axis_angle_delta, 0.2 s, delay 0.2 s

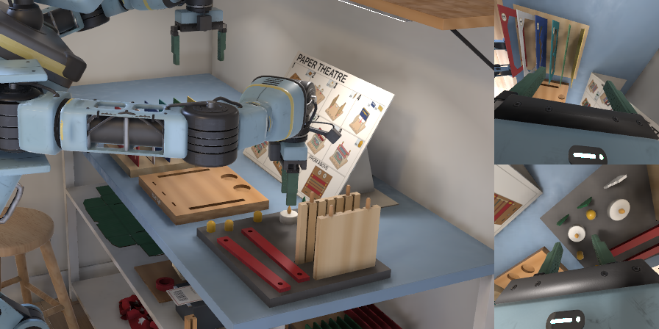R 613 -220 861, 0 -1 -100, -28 -96 1, 56. L 589 290 1027, 0 -1 -100, 100 7 0, 110. Base. Camera -74 -1633 1535, 36 86 -36, 93 -37 3

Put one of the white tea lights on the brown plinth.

right position: 0.0 0.0 -0.5; rotation: 0.55 -0.83 -0.08 0.3
left position: 0.0 0.0 0.0; rotation: -0.99 -0.12 0.09 0.1
base: 0.0 0.0 0.0
